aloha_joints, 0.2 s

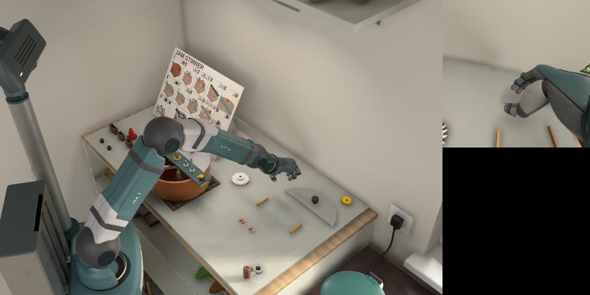R joints -24 36 97 5 29, 646 294 101, 2 33 -94, 100 2 2, 36, tips 15 21 124, 24 72 125, 6 73 125. Torso joints 624. Base. Camera 261 -898 1270, 12 76 -64, 98 -18 -4
[-0.420, 0.621, 1.693, 0.090, 0.506, 0.38, 0.015, 0.021, 0.124, 0.024, 0.072, 0.125, 0.006, 0.073, 0.125, 0.624, 0.000, 0.000, 0.000]

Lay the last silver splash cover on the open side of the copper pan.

[-0.344, 0.713, 1.581, 0.089, 0.582, 0.38, 0.015, 0.021, 0.124, 0.024, 0.072, 0.125, 0.006, 0.072, 0.125, 0.624, 0.000, 0.000, 0.000]
